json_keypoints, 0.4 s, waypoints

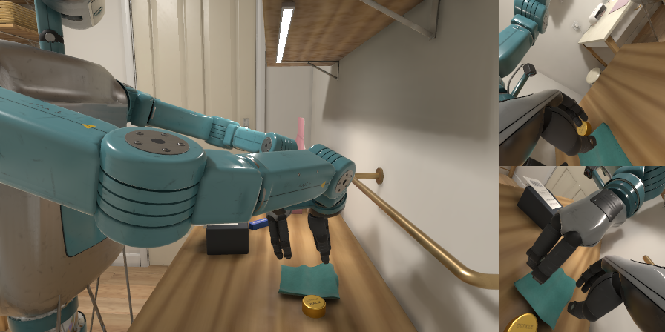R 595 22 94, 17 3 -99, 7 100 5, 30, tips 15 24 125, 21 69 125, 4 69 126. L 513 31 94, 16 -3 -99, 8 100 -2, 30, tips 15 -24 124, 21 -69 125, 4 -70 125. Base. Camera 476 -552 378, -5 98 -19, 100 6 0
{"right": {"points": [574.7, 18.0, 211.8, 592.9, -2.7, 92.4, 596.4, 46.9, 94.7], "thumb": [14.7, 24.4, 124.6], "index": [21.2, 69.0, 125.2], "middle": [4.1, 69.3, 125.6]}, "left": {"points": [493.4, 34.1, 212.0, 514.4, 55.7, 93.2, 510.6, 6.0, 94.0], "thumb": [15.3, -24.4, 124.2], "index": [21.3, -69.0, 125.1], "middle": [4.2, -69.5, 125.3]}, "base": [0.0, 0.0, 0.000]}

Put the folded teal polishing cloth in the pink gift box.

{"right": {"points": [589.8, -8.5, 153.6, 603.9, -27.5, 33.4, 610.2, 21.8, 36.6], "thumb": [14.9, 24.7, 124.6], "index": [21.1, 68.6, 125.2], "middle": [4.1, 68.9, 125.6]}, "left": {"points": [509.2, 10.9, 153.3, 529.1, 34.0, 34.6, 522.9, -15.8, 34.5], "thumb": [15.4, -24.1, 124.3], "index": [21.3, -69.1, 125.0], "middle": [4.3, -69.6, 125.3]}, "base": [0.0, 0.1, 0.000]}
